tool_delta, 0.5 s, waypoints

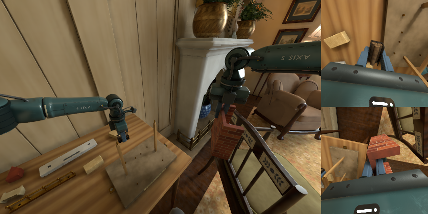R 237 252 349, 1 100 1, 93 0 -36, 10. L -198 431 398, 0 100 0, 53 -1 -85, 31. Base. Camera 536, 0 52 85, 100 0 0

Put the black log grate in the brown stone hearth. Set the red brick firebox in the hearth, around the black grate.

R500500498500500500491 L518534525500500500469 B501500500
